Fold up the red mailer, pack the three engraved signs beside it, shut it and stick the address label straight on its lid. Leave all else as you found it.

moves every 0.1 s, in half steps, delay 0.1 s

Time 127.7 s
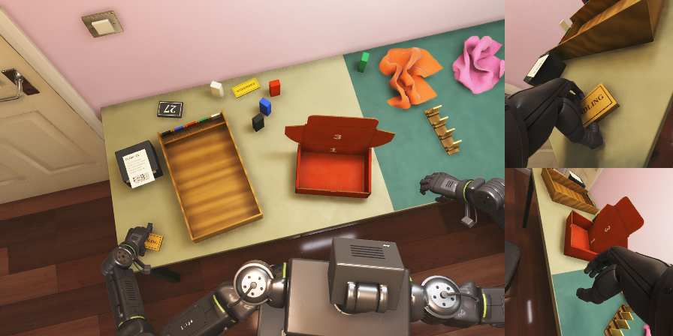C572 R610817331500600500419500558028t512519604i517560605m504560605r490560602l477562592e668775255 L396861306500600500476500403028t513488590i513431592m505463562r492467555l482467550e423789226

Ll501500498
Lt501492499i501509498m500500497r500500498l501500498
Li501509498r500500498
Lm500500497r500500498l500500498
L500498498r500500498l500500498
L500490500
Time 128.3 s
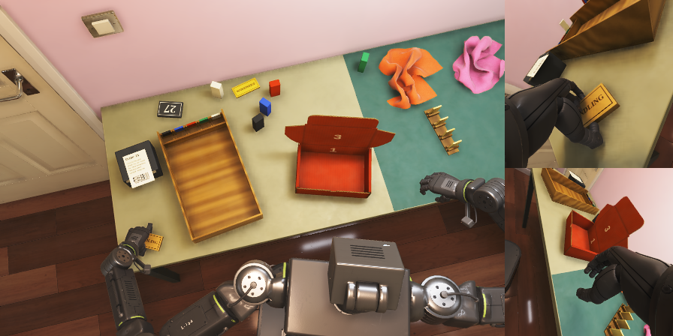C572 R610817331500600500419500558028t512519604i517560605m503560605r490560602l477562592e668775255 L396861306500600500476500403027t513488591i513433591m505463557r492467552l483467547e423789226

L500484500m500500498r500500498l500500498
L500480500
L500462500
L500430500m500499498r500499499l500499499
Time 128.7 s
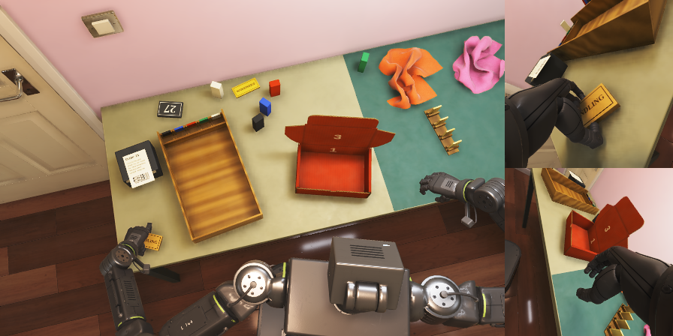C572 R610817331500600500419500558028t512519604i517560605m503560605r490560602l477562592e668775255 L396859306500600500476500403027t513488591i513433591m505463555r492467549l482467544e423788225

L502422500
L502442498
hold
Lr499499499l500499499
